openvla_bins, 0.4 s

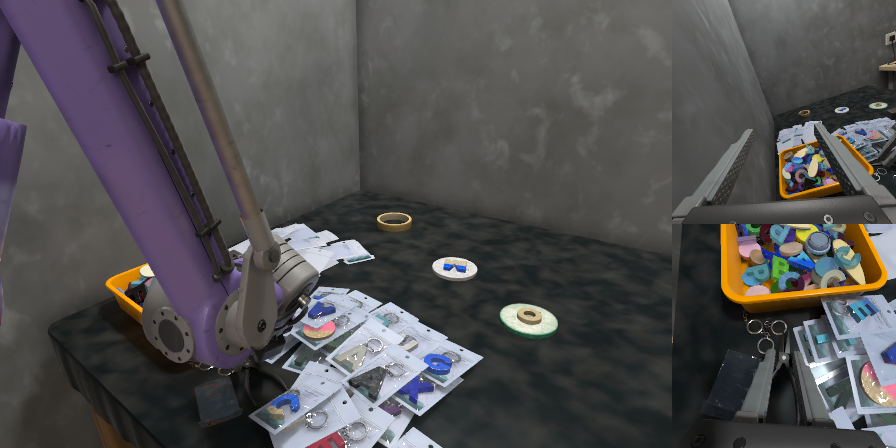R -131 199 657, -28 60 75, 83 -25 51, 23. L -459 -87 596, 70 -22 68, 70 43 -57, 80. Camera 451, -4 -92 -38

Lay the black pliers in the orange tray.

127 131 132 128 128 128 74 128 128 128 128 128 128 255
